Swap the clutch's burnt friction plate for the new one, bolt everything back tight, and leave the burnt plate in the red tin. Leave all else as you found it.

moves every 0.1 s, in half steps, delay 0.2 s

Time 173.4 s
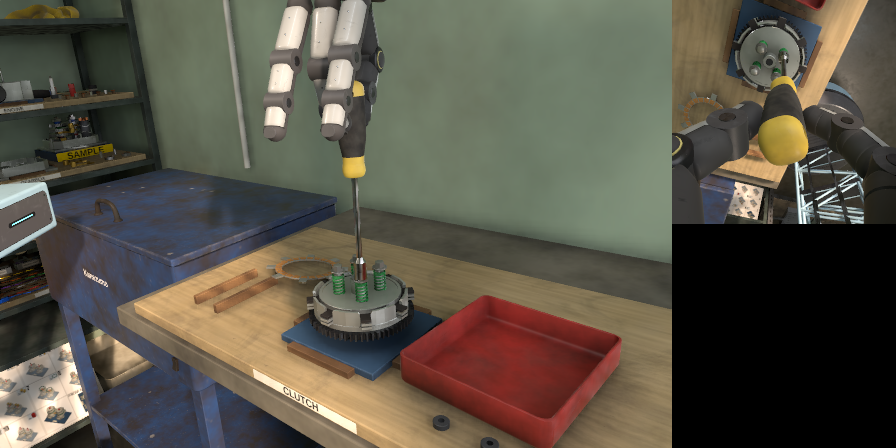C519 R502518394500600500474500403025t500474675i530606671m500523677r470602673e395407408

R500500500500410500500r500496502
R500500500500410500500i500502499r500497501e499500475
R500500500500410500500r500497501
R501500498500410500500
R500500500501410502500
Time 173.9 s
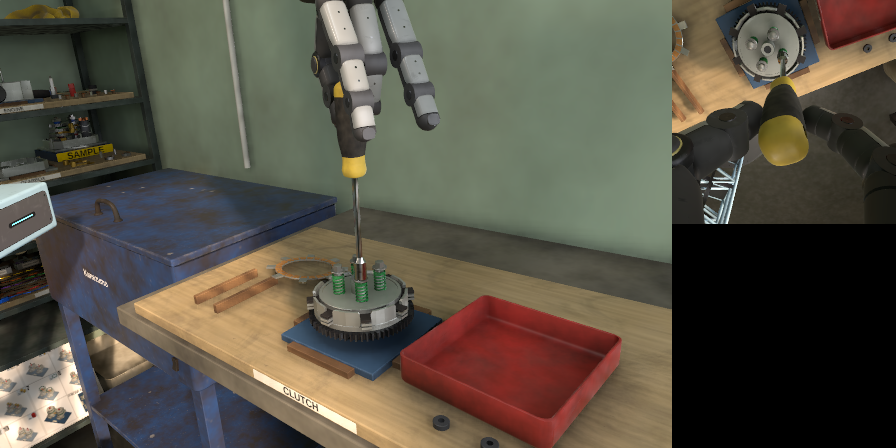C519 R502518394500600499553499415025t500474675i530607671m500523677r470597675e395407403

R500500500501410502500
R501500502500410500500
R501500502500408500500
R500500500500408500500
R500500500500410500500
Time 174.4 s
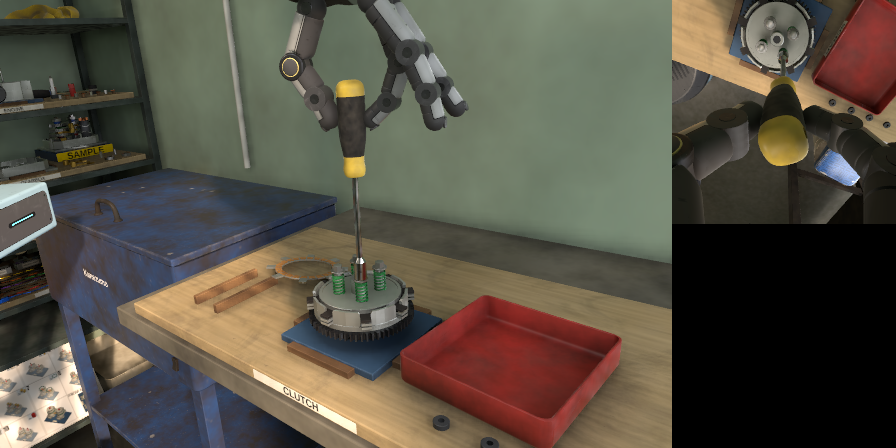C519 R502518394500600500598500481025t500474675i530606671m500523677r470596676e394407398

R498500501500410500500
R498500501500410500500
R500500500500410500500
R500500500501410502500
R500500500501410502500
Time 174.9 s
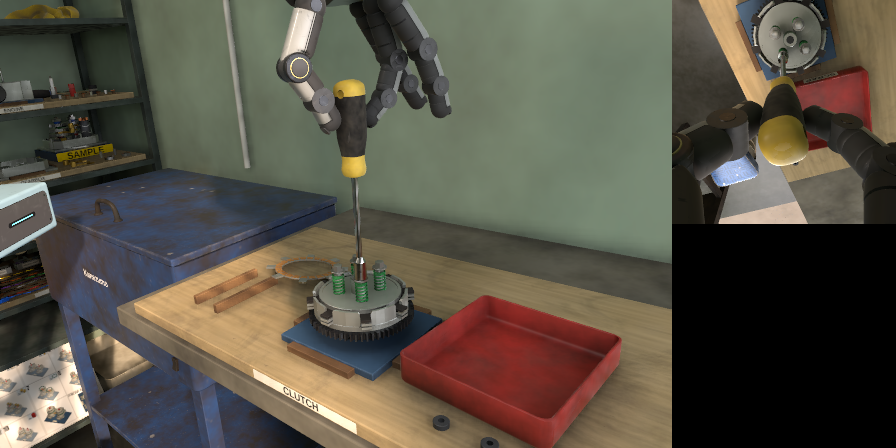C519 R502518395500600500581500559025t500474675i530606671m500523677r470596676e394408394

R500500500500410500500
R498500501500410500500
R498500501500410500500
R500500500500410500500
R500500500500408500500
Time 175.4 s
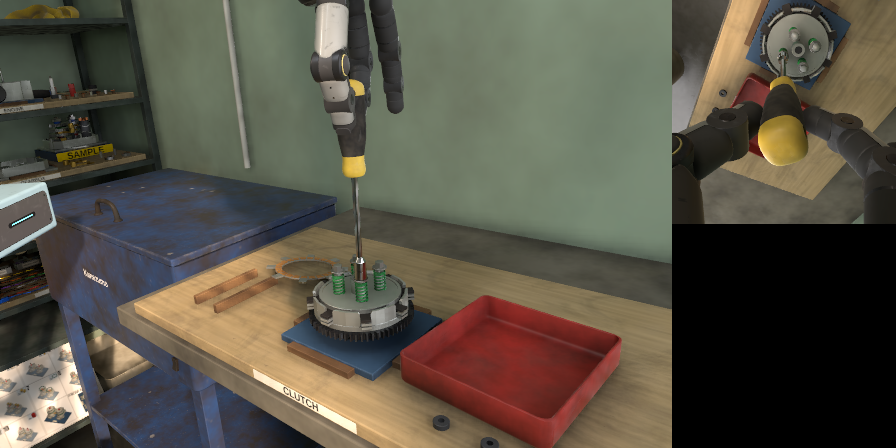C519 R502518395500600500512500599025t500474675i530606671m500523677r470596676e394408389

R500500500500408500500
R500500500500410500500
R499500498500410500500
R498500501500410500500
R500500500500412500500t500512496m500482493r500499500e501508468
